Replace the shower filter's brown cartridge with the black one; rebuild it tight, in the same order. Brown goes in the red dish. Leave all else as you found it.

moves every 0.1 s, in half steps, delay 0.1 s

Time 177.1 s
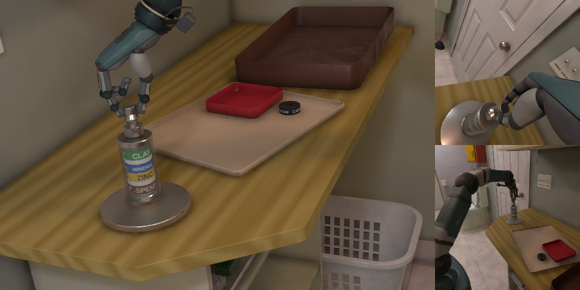C525 R454595496500600500401500488008t513529624i518560626m507544577e570538514

Rt499517497i502484495
Rt500518497i501484495
Ri500483495
Rt505513498i499487496
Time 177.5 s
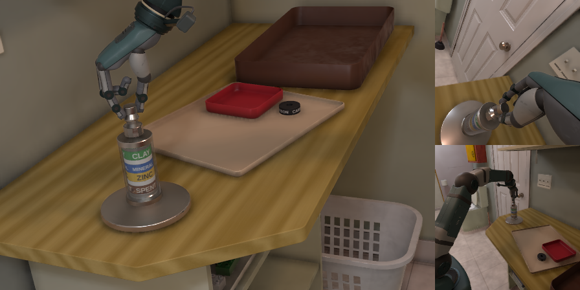C525 R454595496500600500401500488004t507532625i524558626m507544577e570538514

Rt502507499i499492497
Rt498500500i502499499
Rt495498499i504501499
Rt498496500i501503500
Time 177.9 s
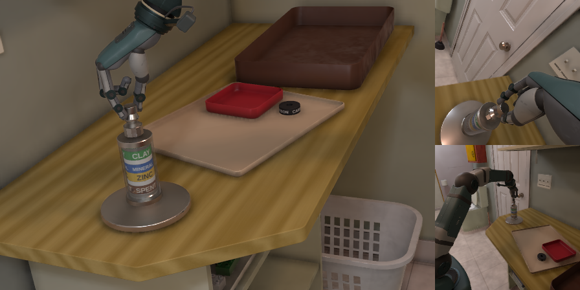C525 R454595496500600500401500488001t504534625i528556626m507544577e570538514

Rt504493500i495506500
R500500500500500500500t510492500i489507500
Rt513494500i488506500
Rt499501500i501500500
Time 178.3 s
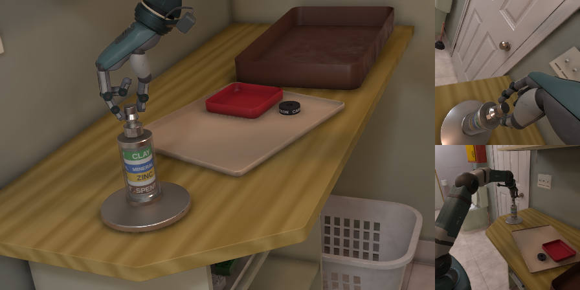C525 R454595496500600500401500488010t506528625i525562626m507544577e570538514

Rt503501500i498502500m500500498
Rt503501500i496503500m500499498
R500498500
R502496499
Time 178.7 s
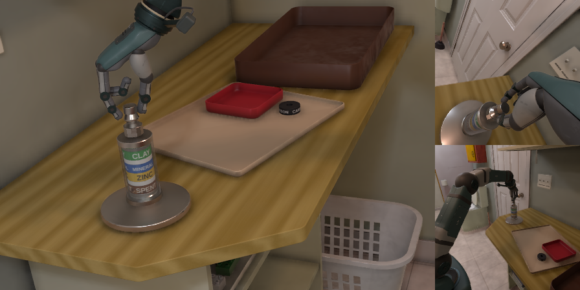C525 R454595496500600500401500488013t512527625i519565626m507544575e570538514

R502490499i498500500
hold
R500496500
hold
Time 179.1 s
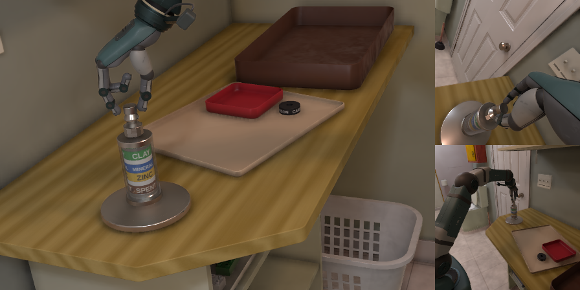C525 R454594496500600500401500488013t515527625i515567626m507543575e571538514

hold
Rt500503500i500496500
Rt501506500i501493500
hold
Rt501500500i501493500
